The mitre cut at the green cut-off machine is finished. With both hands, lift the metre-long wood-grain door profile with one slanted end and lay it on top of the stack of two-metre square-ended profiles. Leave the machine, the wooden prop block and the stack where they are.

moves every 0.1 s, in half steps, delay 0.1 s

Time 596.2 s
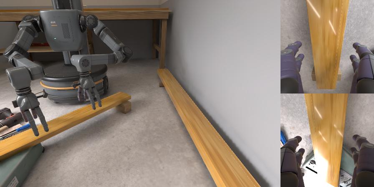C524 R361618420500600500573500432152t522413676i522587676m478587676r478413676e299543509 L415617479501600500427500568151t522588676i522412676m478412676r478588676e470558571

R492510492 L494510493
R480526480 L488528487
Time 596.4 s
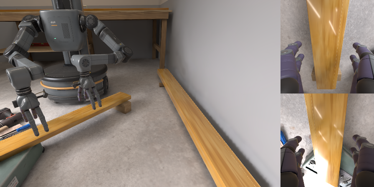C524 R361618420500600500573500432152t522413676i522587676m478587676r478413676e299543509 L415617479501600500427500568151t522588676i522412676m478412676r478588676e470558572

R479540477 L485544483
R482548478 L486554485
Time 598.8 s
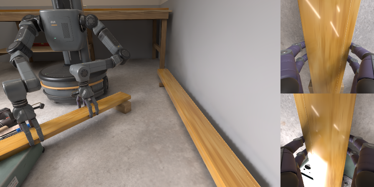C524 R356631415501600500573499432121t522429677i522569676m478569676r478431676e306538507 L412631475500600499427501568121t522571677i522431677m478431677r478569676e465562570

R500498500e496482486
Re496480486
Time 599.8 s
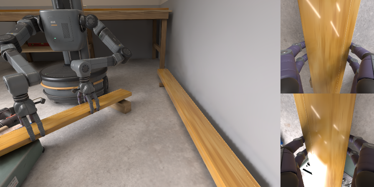C524 R359624418500600500573500432121t522429677i522569676m478569676r478431676e296527501 L415624478500600499427500568121t522571677i522431677m478431677r478569676e469559573

R565472572501502502500 L570472568
R566484576501504502500 L576484567502504499500
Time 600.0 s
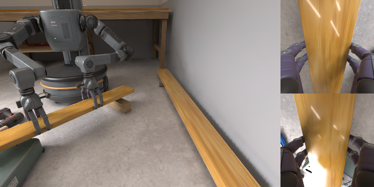C524 R365619424500600500573500432121t522429677i522569676m478569676r478431676e292526501 L421619485500600499427501568121t522571677i522431677m478431677r478569676e475554579

R562490568500504500500 L574488559502506499500e560402554
R547494554500504500500 L559492544e545412536
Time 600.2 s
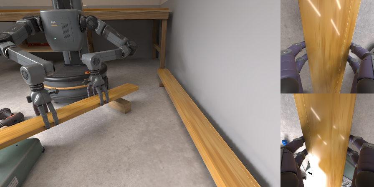C524 R372617432500600500572500431121t522429677i522569676m478569676r478431676e292526501 L429618492500600499428500569121t522571677i522431677m478431677r478569676e483545587

R536494540500504500500 L546494531502504499500e531428523
R530496534 L540496527e525432516
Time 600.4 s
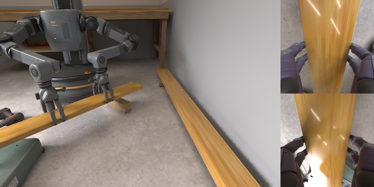C524 R378617439500600500571500430121t522429677i522569676m478569676r478431676e292526501 L436617497500600499429500570121t522571677i522431677m478431677r478569676e488534591

R532496533500502500500 L538494527501502498500e525420510
R527498530500502500500 L535494524501504498500e519432509
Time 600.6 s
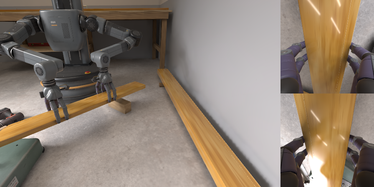C524 R381617442500600500570500429121t522429677i522569676m478569676r478431676e293526501 L440617500499600500430500571121t522571677i522431677m478431677r478569676e491527593

R521498525500502500500 L528496519e508464516
R521498523500502500500 L523498517500502500500e498500532
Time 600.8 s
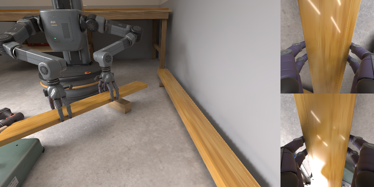C524 R384617446500600500569500428121t522429677i522569676m478569676r478431676e294527501 L444616503500600500431500572121t522571677i522431677m478431677r478569676e493518594

R520496522 L525496516500502500500e489524538
R521496523500502500500 L527496516e489524538
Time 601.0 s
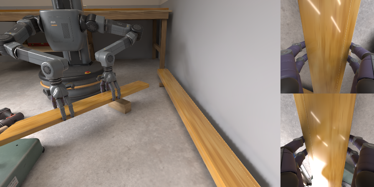C524 R387617448500600500568500427121t522429677i522569676m478569676r478431676e295527501 L447617505499600500432500573121t522571677i522431677m478431677r478569676e493518598

R521496523 L527496516501504498500
R521496525498502501500 L527496518
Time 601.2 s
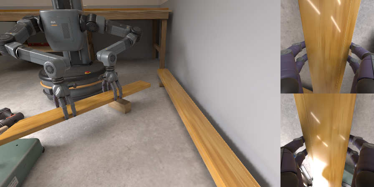C524 R389617451500600500567500426121t522429677i522569676m478569676r478431676e296527501 L449617506499600500432500573121t522571677i522431677m478431677r478569676e492521603

R538498542498504501500 L547496529500506500500
R556498564500508500500e530504504 L573496543500510500500
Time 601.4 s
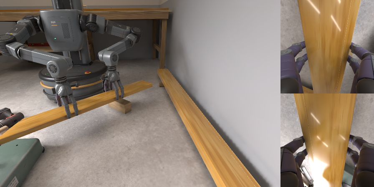C524 R391616453500600500567500425121t522429677i522569676m478569676r478431676e296528502 L453616508500600500433500574121t522571677i522431677m478431677r478569676e490524607

R568498577500510500500e539504506 L589498553501510498500
R571498579498510501500e544508509 L591498552501510498500e453536579
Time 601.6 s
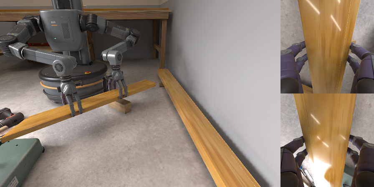C524 R397617460500600500564500423121t522429677i522569676m478569676r478431676e300529502 L460616513499600500436500577121t522571677i522431677m478431677r478569676e486528616

R571500579498510501500e547510512 L592498552501512498500e438560570
R569500579500510500500e550510516 L590498551501512498500e431570558
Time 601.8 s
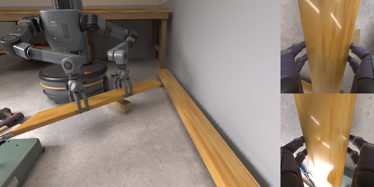C524 R405617468500600500561500421121t522429677i522569676m478569676r478431676e304529503 L471616519499600500439500579121t522571677i522431677m478431677r478569676e481531625

R568500577500510500500e552510517 L588500549501512498500e440556541
R568502577500510500500e555510521 L588502549501512498500i500530500r500468501e453540527
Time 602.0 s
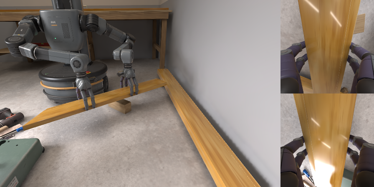C524 R413617477500600500557500418121t522429677i522569676m478569676r478431676e310531505 L481616524499600499443500582121t522571677i522431677m478431677r478569676e474539632

R569506579500512500500e556512524 L587502547501512498500e472518520
R568508577502512499500e557514528 L587502547501512498500e483508515
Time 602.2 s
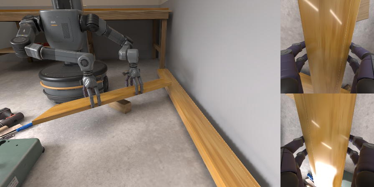C524 R421617486500600500553500415121t522429677i522569676m478569676r478431676e316532507 L490617530499600500447500585121t522571677i522431677m478431677r478569676e468544636

R562520570501508498500e554516531 L576512546503510497500e478520510
R553536560501504498500e548518533 L561524544503506495500e481516507
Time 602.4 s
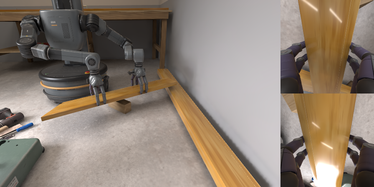C524 R428618494500600501549501413121t522429677i522569676m478569676r478431676e322533510 L500618535500600500451500587121t522571677i522431677m478431677r478569676e466545637

R533546539e535520530 L537536531503502495500
R515548519501500498500e520520522 L517542516
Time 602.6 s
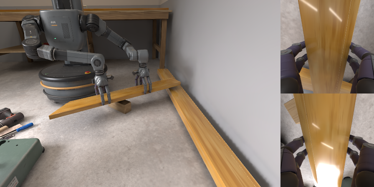C524 R434623501501600502547501412121t522429677i522569676m478569676r478431676e328536514 L507621540500600501453499588121t522571677i522431677m478431677r478569676e464547638

R503542505e510514514 L505536503
R500528500 L500524500
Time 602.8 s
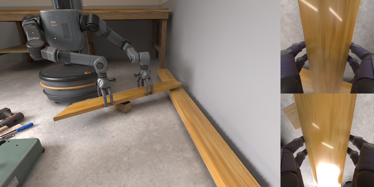C524 R437628503502600502547501412121t522429677i522569676m478569676r478431676e330538516 L509626542501600502453499588121t522571677i522431677m478431677r478569676e464547638

R499512498 L499510498
R500502500 L500502500
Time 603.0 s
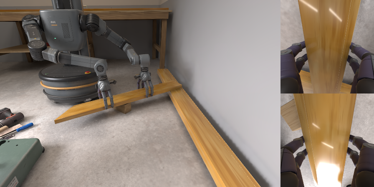C524 R437632503502600502547501412121t522429677i522569676m478569676r478431676e331539517 L509629542501600502453499588121t522571677i522431677m478431677r478569676e464547638

hold
hold
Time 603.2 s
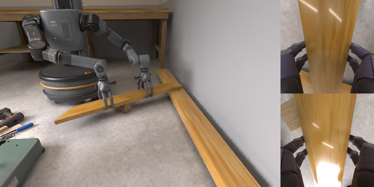C524 R437632503503600502547501412121t522429677i522569676m478569676r478431676e331539518 L510629542502600502453499588121t522571677i522431677m478431676r478569676e463547638

R500500500t500514502i500474501m500474501r500528502 L500502500t500486502i500525501m500526501r500473502
Rt500506501i500489501m500489501r500512501 Lt500494501i500510501m500511501r500489501
Rt500499500i500501500m500501500r500499500 L500500500502500499500t500501500i500499500m500499500r500500501
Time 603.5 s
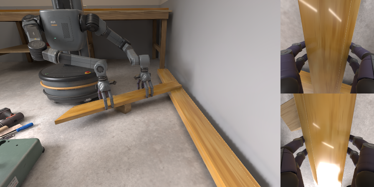C524 R437632503503600502547500412122t522428677i522569676m478569676r478431676e331539518 L510629542502600501453500588122t522572677i522431677m478431677r478570676e463547638

Rt500498500i500502500m500502500r500499500 Lt500502500i500498500m500498500r500501500
Rt500497500i500502500m500502500r500498500 Lt500503500i500497500m500497500r500502500
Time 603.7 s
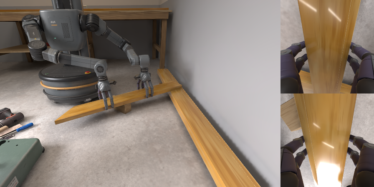C524 R437632503503600502547500412125t522427677i522571676m478571676r478429676e331539518 L510629542502600502453499588125t522573677i522429676m478429676r478571676e463547638

Rt500496500i500503500m500503500r500497500 Lt500503500i500497500m500497500r500503500
Rt500492499i500510500m500510500r500489500 Lt500508500i500490500m500490500r500511500
